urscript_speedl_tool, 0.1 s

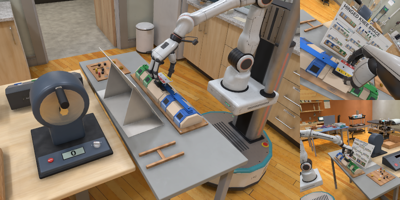R 82 697 1178, 2 100 -1, -89 2 -46, 53, tips 21 29 176, 34 103 178, 9 104 177, -15 61 80, -31 59 72. Base. Camera 825, 1 59 81, 100 -2 0

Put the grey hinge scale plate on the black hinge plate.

speedl(in_tool([0.004, 0.006, -0.002, 0.00, 0.00, 0.00]), a=5)
rq_move(183)
set_thumb([0.000, 0.000, 0.000])
set_index([0.000, 0.000, 0.000])
set_middle([0.000, 0.000, 0.000])
set_ring([0.000, 0.000, 0.000])
set_little([0.000, 0.000, 0.000])
set_base([0.000, 0.000, 0.00])
